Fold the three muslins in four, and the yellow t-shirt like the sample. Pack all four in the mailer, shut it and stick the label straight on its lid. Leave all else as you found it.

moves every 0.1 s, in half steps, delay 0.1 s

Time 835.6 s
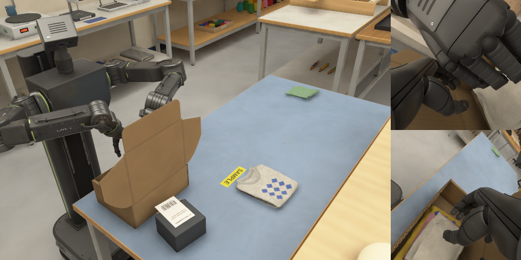C533 R432679495491599489565514575029t512519604i518560605m503560605r489560602l477562592e351632457 L449679480505599484565509575029t513482604i517440605m504441606r489440602l477439591e473640575

B501560500
B501564499
B500566499
B500567500
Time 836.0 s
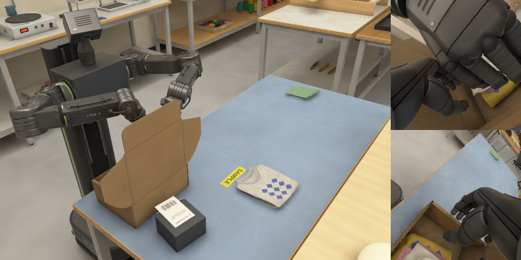C533 R447679512491599489565514575029t512519604i518560605m503560605r489560602l477562592e368633476 L464679497505599484565509575029t513482604i517440605m504441606r489440602l477439591e490640593

B500566500
B500564500
B500560500
B500554500
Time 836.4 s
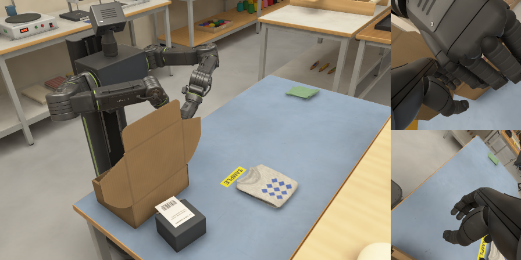C533 R469679536491599489565514575029t512519604i518560605m503560605r489560602l477562592e386633498 L485679521505599484565509575029t513482604i517440605m504441606r489440602l477439591e508640615

B500547500
B501539500
B501530500
B500520500
